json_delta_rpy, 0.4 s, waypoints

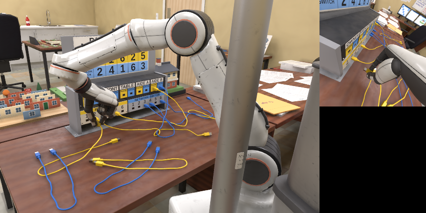R 544 366 95, 18 8 -98, 40 -92 0, 2, tips 23 48 177, 23 78 179, 9 65 87, -14 62 78, -32 60 71. Base. Camera -389 388 508, 90 -26 -36, -27 -96 2

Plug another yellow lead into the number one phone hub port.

{"arm": {"position": {"x": 40.0, "y": 15.7, "z": -17.5}, "rotation": {"roll": 1.7, "pitch": -2.2, "yaw": -7.0}, "grip": 0.00, "thumb": {"thumb_x": 2.1, "thumb_y": 17.0, "thumb_z": -5.1}, "index": {"index_x": 3.1, "index_y": -17.7, "index_z": -6.2}, "middle": {"middle_x": 0.0, "middle_y": -1.0, "middle_z": 1.2}, "ring": {"ring_x": 0.0, "ring_y": 0.0, "ring_z": 1.1}, "little": {"little_x": 1.1, "little_y": -0.6, "little_z": 0.9}}, "base": {"forward": 0.1, "left": 0.0, "turn_left": 0.0}}
